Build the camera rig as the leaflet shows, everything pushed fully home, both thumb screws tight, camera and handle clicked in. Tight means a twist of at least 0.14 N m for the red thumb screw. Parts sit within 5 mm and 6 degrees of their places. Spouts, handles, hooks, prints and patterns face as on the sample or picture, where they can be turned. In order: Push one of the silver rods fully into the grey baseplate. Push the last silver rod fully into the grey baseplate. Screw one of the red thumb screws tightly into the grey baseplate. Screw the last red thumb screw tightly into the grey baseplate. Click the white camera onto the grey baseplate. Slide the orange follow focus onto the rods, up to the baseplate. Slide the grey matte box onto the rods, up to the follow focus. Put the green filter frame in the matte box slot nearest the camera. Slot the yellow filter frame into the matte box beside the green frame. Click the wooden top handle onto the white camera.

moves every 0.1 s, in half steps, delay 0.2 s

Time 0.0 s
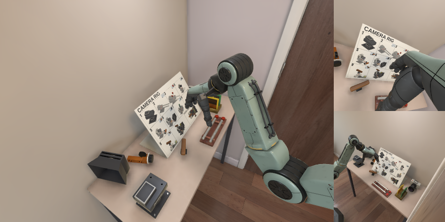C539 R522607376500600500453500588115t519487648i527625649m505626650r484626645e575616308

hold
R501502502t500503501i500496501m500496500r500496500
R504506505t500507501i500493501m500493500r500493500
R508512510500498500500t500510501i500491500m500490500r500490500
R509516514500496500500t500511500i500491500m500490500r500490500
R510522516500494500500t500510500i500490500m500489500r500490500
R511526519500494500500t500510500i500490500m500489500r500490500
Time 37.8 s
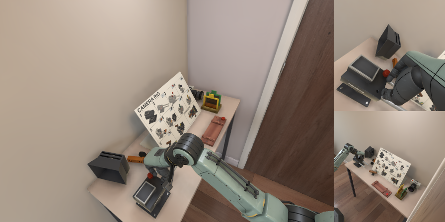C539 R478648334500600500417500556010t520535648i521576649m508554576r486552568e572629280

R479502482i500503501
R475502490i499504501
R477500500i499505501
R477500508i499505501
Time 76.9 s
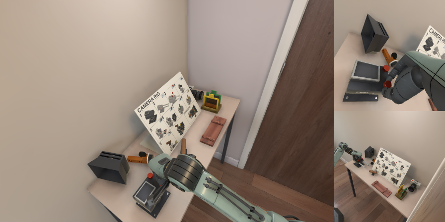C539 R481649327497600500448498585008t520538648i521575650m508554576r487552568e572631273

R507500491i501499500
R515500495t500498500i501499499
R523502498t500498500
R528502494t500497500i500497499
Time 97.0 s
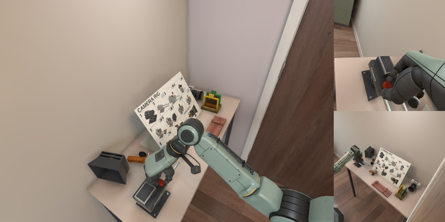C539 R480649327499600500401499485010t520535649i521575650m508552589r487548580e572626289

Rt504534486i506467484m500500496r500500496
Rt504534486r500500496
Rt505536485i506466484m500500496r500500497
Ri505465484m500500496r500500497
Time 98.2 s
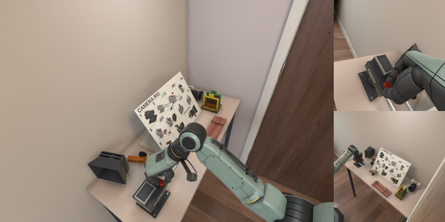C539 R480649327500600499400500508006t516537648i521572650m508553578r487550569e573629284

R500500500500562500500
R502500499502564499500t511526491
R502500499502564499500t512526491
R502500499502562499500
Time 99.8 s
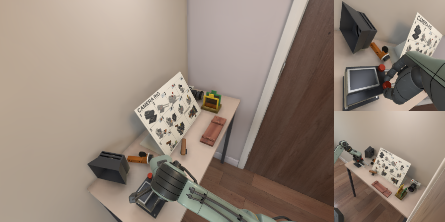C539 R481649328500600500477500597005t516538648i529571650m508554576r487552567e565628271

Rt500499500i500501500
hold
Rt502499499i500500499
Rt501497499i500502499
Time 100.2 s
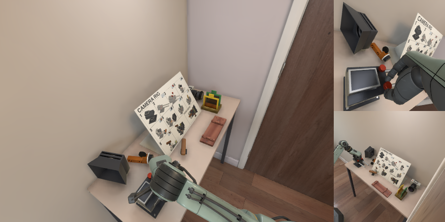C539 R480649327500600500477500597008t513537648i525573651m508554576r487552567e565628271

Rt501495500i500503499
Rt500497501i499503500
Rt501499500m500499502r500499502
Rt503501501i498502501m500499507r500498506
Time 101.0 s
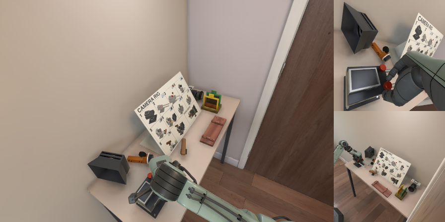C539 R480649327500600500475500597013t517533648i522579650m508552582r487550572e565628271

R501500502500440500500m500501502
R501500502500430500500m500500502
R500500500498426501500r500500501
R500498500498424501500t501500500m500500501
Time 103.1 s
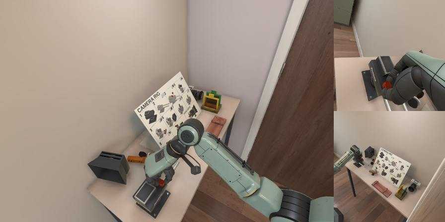C539 R480649327500600500401500485007t519536648i521574650m508552589r487549579e572626288

Rm500500496r500500497
Rm500500496r500500497
Rt505534486m500500496r500501497
Rm500500496r500501497
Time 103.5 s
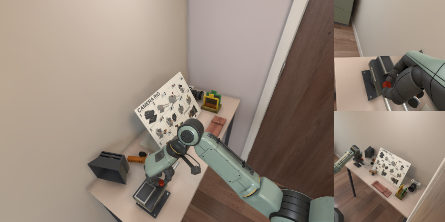C539 R480649327500600500401500485005t519538648i522573649m508552583r487549574e572626288

R499500498500502500500
R499500498500512500500m500501497r500501497
R499500498500528500500
R499500498500544500500
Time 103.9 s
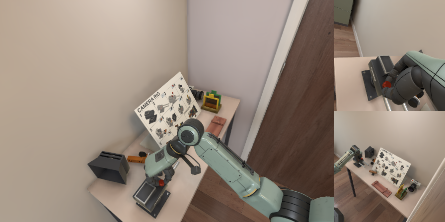C539 R480649328500600500401500486005t519538648i522573650m508552579r487550571e572626288

R499500498500556500500t508534486m500501499r500501498
R500500500500562500500
R500500500502564499500
R501500502501564497500t515533487i504470486
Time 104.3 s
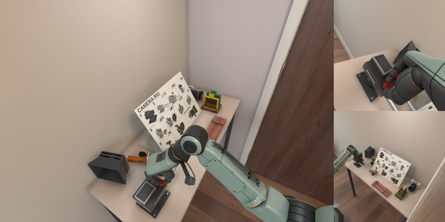C539 R480649327500600500401500511005t515538647i523572649m508553577r487550568e574630283

R501500502500564500500
R503500503502564499500t520531488i503473487
R505500502501562497500t521530489i504475489
R505500502501548497500t522529490i503476490
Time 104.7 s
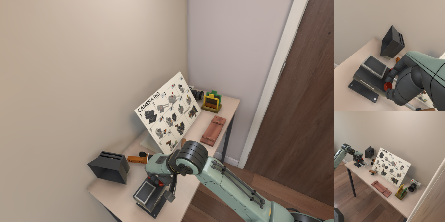C539 R480649327499600499421500561004t508539647i522570649m508554576r487551567e574632276

R502498499502530499500t522528490i499476489
R500500500502524499500t523527490i498475488
R504500501499524498500t524528490i502477490
R504500501499522498500t524527491i502479492
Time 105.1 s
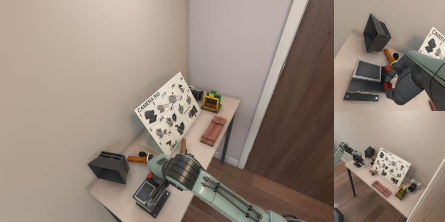C539 R480649327499600500447499585004t509539647i523571649m508554576r487551567e571631273

R503498501500494500500i503480492
hold
hold
hold
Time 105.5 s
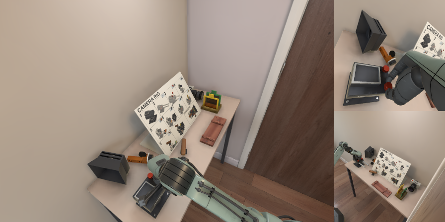C539 R480649327499600500457499590005t509538647i521571649m508554576r487551567e569630272

hold
Rt515518495i502487495
R500498500500500500500t504504499i501497499
Rt500499500i500501500
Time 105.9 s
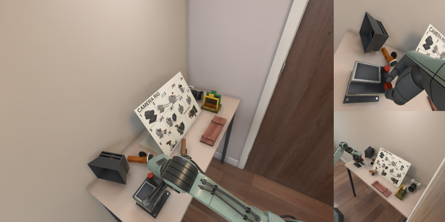C539 R480649327499600500451500587005t511538647i521571649m508554576r487551567e570630273

R500494500
R500476500t501500500i499501500
R502460499500500500500t501500500
R504458501500494500500t501496500i499503500m500500501r500500501
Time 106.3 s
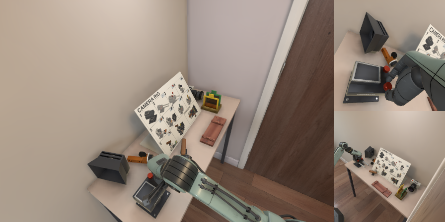C539 R480649327499600500451500587009t510536647i522573650m508554576r487551567e570630273

R510460503500486500500t504496501i499504500m500499506r500498506
R529456509500472500500t506497501i499504500m500499505r500497508
R550452516500460500500t506500501m500499509r500497508
R570460524499450498500t505501500i500501500r500499506
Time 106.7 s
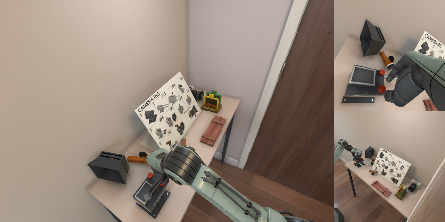C539 R481640328499600500447499584012t512533648i521576650m508553578r487551569e568629274

R581472527499444498500t503501500m499500506r500500504
R586486527499446498500i500501500r500501503
R581496525499452498500m500500503
R564498520499464498500r500500501
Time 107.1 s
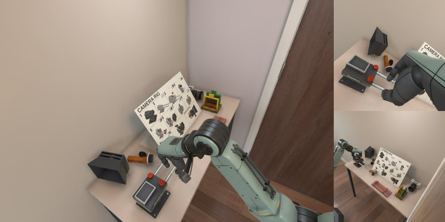C539 R495631332499600500420499560013t519533648i521579650m508552587r487548578e576631281

R545498514497478499500
R524498507498488501500
hold
R500500500499500498500
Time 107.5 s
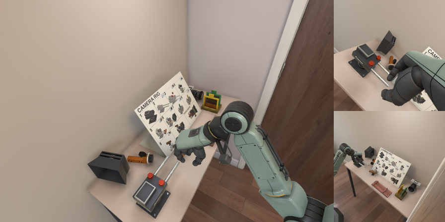C539 R508630336500600501407499537013t519533648i521580650m508552590r487548580e584632287

hold
hold
Rt500491502i499512501m499502505r500500501
Rt498466502i499538497m498516527r499501515
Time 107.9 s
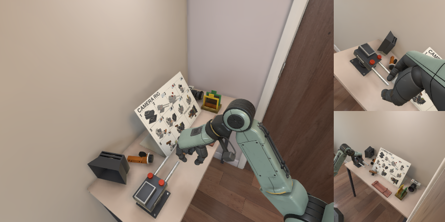C539 R510630337500600500406500533013t519533648i521580650m508552590r487548580e584632287

Rt498446494i500559486m496556545r497529546
Rt500438478i506559477m497586533r495582550
Rt500457478i504536481m499585507r498601524
Rt500476482i506517488r501569498
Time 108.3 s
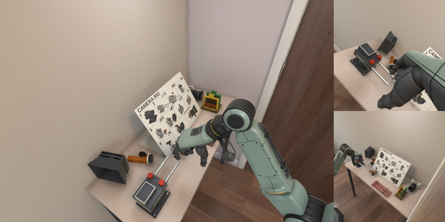C539 R510630337500600500406500534073t518501650i520617647m506570620r485551601e584632288

Rt501491491m501520492r502527490
Rr501512493
Rr500509495
hold
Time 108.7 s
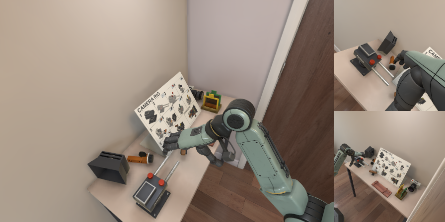C539 R510630337500600500406500533115t518457627i527654627m505654628r484647627e584632288

R500490500e500490500
R500474500e500474500
R500458500e498462501
R500452500e497458503
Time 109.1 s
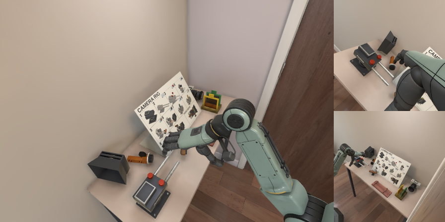C539 R510629337500600500406500534115t519456626i527655626m505655627r484656622e584631288

R500454500e499458503
R500460500e502460499
R500472500e506464494
R500488500
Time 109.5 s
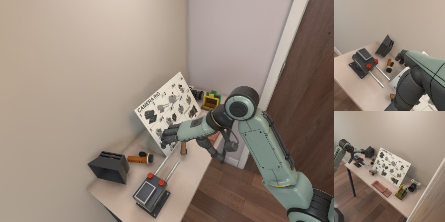C539 R510620337500600500406500534115t519456626i527655626m505655627r484656622e583622288

hold
hold
hold
hold
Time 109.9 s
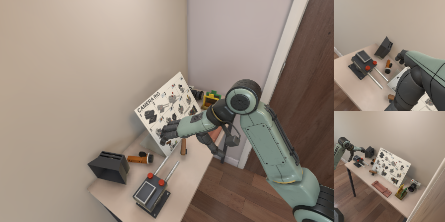C539 R510615337500600500406500534115t519456626i527655626m505655627r484656622e584618287

hold
B505500496
B513500490
B523500482
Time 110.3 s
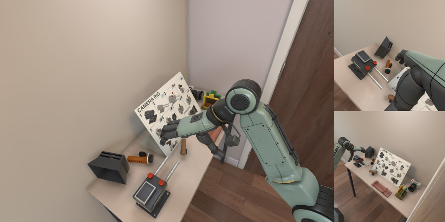C539 R510615337500600500406500534115t519456626i527655626m505655627r484656622e584618288

B531499475
R500504506 B539499468
B546499465
B551498460
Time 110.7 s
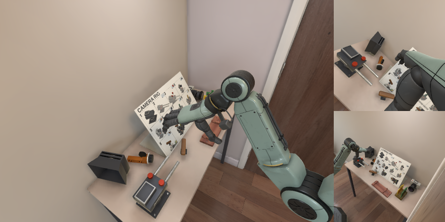C539 R512615355500600500408500540115t519456626i527655626m505655627r484656622e582618298

R501500504 B555498456
R501500504 B558497455
B559497454
B558497455
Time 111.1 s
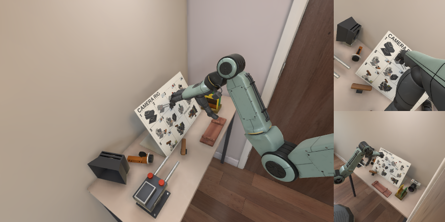C539 R519615390500600500414500551115t519456626i527655626m505655627r484656622e581618324

B556498458
B553498460
B548498462
B542498466
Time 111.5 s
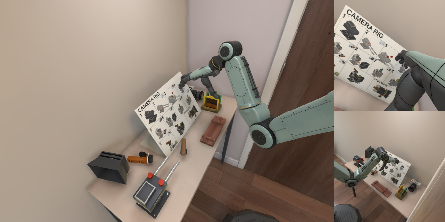C539 R531615428500600500422500562115t519456626i527655626m505655627r484656622e584618353

B535499473
B527499480
B518499486
R496498495 B509499493
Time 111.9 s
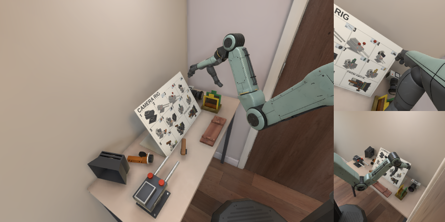C539 R543615453500600500428500570115t519456626i527655626m505655627r484656622e589618375

hold
hold
hold
hold
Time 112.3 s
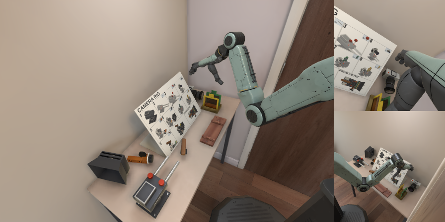C539 R545615457500600500430500571115t519456626i527655626m505655627r484656622e590618381

R501500502
hold
hold
hold
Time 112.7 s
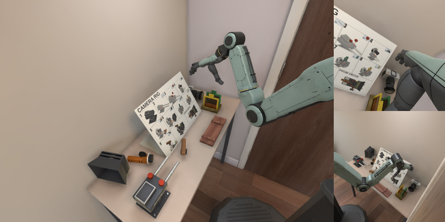C539 R545615457500600500430500571115t519456626i527655626m505655627r484656622e590618380

hold
R501502504 B500500500
R501508515500498500500t500504503i500496504m500496504r500496504
R502514529500496500500t500507507i500493507m500493507r500493507
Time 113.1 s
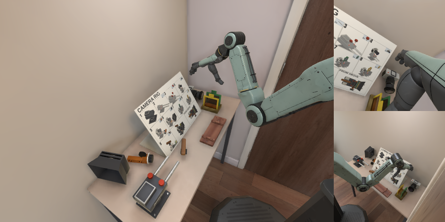C539 R545615457500600500430500571115t519456626i527655626m505655627r484656622e590618380

R514518552500492500500t500510509i500490509m500490509r500490509
R523522572500488500500t500511508i500489509m500489509r500489509
R515530584500486500500t500510507i500495504m500495504r500493506
R499538587503486501500i500496504m500495504r500496504
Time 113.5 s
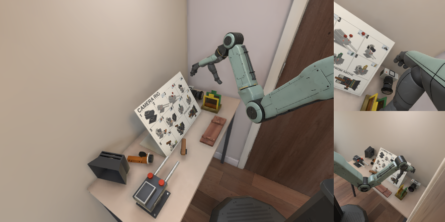C539 R547619466500600500426500568115t519465634i527646634m505647635r484648630e591616384

R480544581503488501500i500499500m500499500r500497503
R469550575502490499500t500492494i500499500r499500500
R464552566502492499500t500495497i500497502m500498502r500498501
R462554560503492501500t500499499r500499501
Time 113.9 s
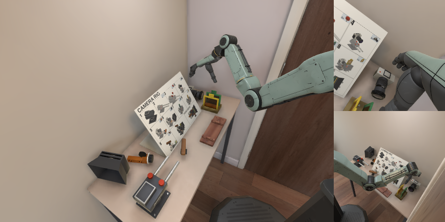C539 R546628484500600499420501560115t519473640i527641638m505641639r484641636e592609394

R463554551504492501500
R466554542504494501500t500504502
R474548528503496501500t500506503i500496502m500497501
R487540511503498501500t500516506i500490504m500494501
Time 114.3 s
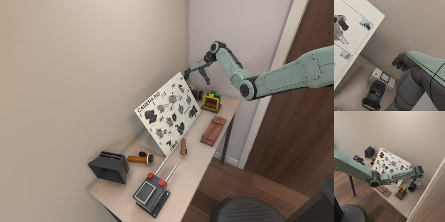C539 R538640497501600499416501554115t520470638i527639640m505639642r484640637e588600403

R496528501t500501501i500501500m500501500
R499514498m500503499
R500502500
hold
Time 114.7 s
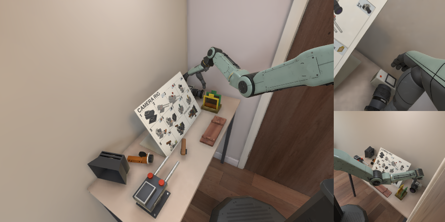C539 R535648499500600499415501553115t519479642i527635642m505637642r484640637e586597406

Rt500499499
R506498504502498499500
R514492514506494498500
R524486526511492494500
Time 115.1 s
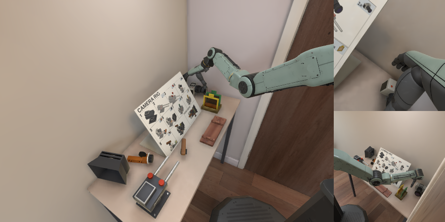C539 R535648500500600500415500553115t520474640i527639641m505639641r484640637e586597405

R530484536516490492500
R528486539516488492500
R520496533514488491500
R512508521511492494500
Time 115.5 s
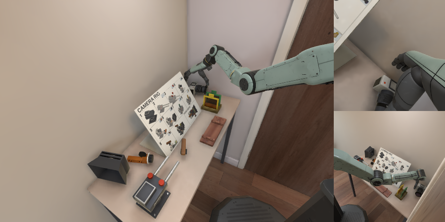C539 R541645507504599510412499547115t520474640i527639641m505639641r484640637e588595408

R503518509
R501520502
hold
R499502498
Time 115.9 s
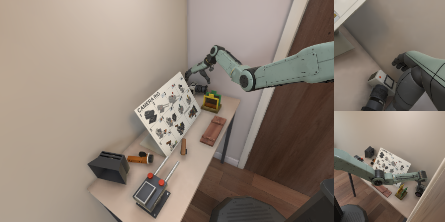C539 R543647511507599516409500542115t520474640i527639641m505639641r484640637e588593410

hold
hold
R505500485
R512500468
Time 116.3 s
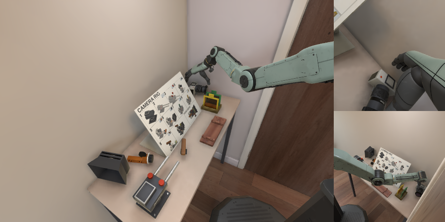C539 R543648511507598516409500542115t520474640i527639641m505639641r484640637e588593410

R518500449
R522498437
R522500441
R516502456
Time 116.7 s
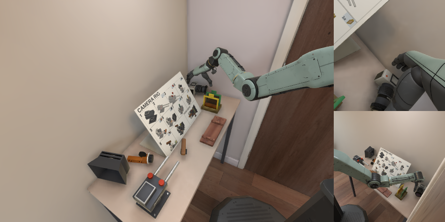C539 R546648502507598516409499543115t520474639i527639641m505639641r484640637e590601403

R507502476497500499500
R502502493
hold
hold
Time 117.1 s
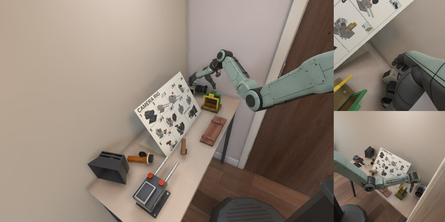C539 R549648494507598516410500543115t520474639i527639641m505639641r484640637e593609394

hold
B507500500
B518500500
B525500501
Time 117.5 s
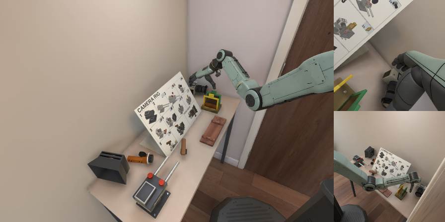C539 R549648494507598516410500543115t520474639i527639641m505639641r484640637e593609395

B521500502
hold
hold
hold
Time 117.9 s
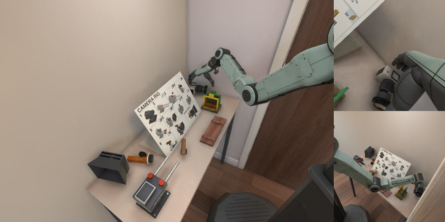C539 R549649505507599515410500543115t520474639i527639641m505639641r484640637e593609404

hold
hold
hold
hold
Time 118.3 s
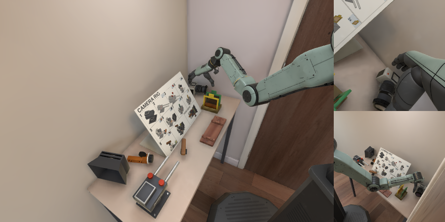C539 R548648502507598516409500542115t520474639i527639641m505639641r484640637e592608404

hold
hold
hold
R495496517499500496500
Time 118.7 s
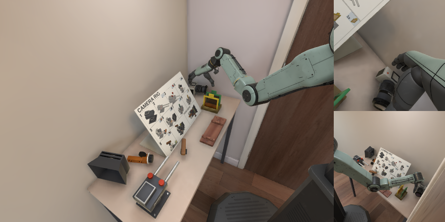C539 R549648503507598516409500543115t520474639i527639641m505639641r484640637e592608404

R492490530495502491500
R490486544493502487500
R489490553495500485500
R493498545496500489500
